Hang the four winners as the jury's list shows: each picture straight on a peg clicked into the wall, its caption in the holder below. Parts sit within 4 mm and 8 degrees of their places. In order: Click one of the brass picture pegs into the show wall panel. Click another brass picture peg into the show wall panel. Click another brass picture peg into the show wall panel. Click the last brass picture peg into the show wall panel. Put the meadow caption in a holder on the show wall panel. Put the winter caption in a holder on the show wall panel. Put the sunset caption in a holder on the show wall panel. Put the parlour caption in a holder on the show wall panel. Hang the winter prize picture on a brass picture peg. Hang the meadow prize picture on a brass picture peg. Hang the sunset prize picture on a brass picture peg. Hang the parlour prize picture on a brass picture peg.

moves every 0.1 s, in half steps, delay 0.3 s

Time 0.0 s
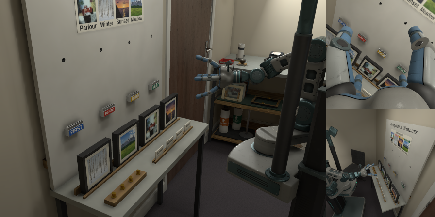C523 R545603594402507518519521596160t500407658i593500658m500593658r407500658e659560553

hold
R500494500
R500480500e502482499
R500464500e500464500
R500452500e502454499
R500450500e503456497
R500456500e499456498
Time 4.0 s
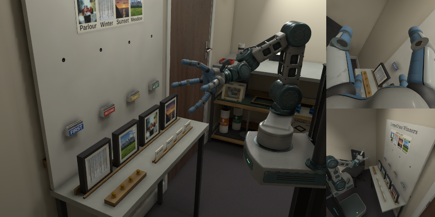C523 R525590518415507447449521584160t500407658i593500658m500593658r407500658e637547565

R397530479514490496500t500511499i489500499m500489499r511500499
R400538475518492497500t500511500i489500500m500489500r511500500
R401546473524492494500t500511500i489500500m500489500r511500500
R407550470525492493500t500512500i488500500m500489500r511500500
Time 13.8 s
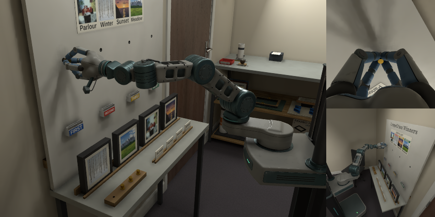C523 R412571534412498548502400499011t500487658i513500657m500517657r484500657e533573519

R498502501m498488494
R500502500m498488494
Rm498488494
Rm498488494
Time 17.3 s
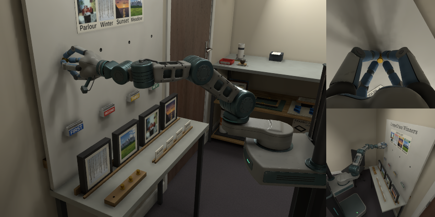C523 R411571534412498548502400499025t500479657i520500657m500524657r476500657e532573518

R558576469483502470500i501500501
R552584474481502467500
R548588475481502465500e523494503
R547590473481500465500
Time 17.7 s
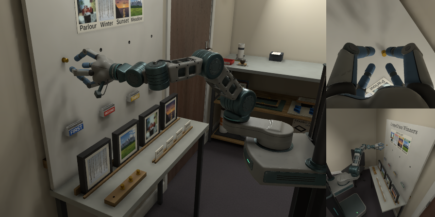C523 R424577527412507547494400504044t500468657i531500657m500532657r467500657e541567518

R547588473481500465500
R547586473481500465500
R545586474481500465500
R546588476481500465500
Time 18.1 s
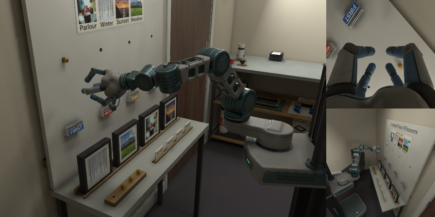C523 R436598521418537544468407518044t500468657i532500658m500532657r468500658e547565519

R544590477481502465500
R541590478481502465500
R536592478482500464500
R535594481481500465500
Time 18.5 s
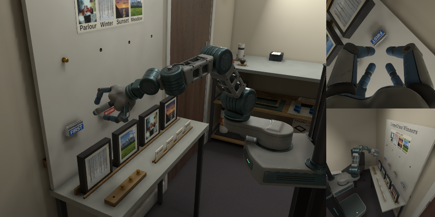C523 R445615516428558539449419528044t500468657i532500658m500532657r468500658e549564519

R532596484481500465500e483520516
R530596485481500465500e480530519
R528598484480498467500e473532518
R524598485480498467500
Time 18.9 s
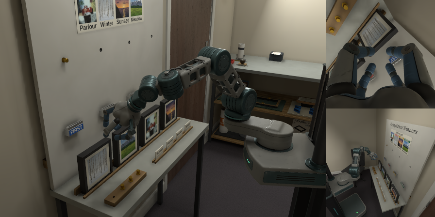C523 R454635511446579530431438538044t500468657i532500658m500532657r468500658e547566521

R519598490479500466500
R511594495479500466500
R500590500480500467500
R491582504480500469500
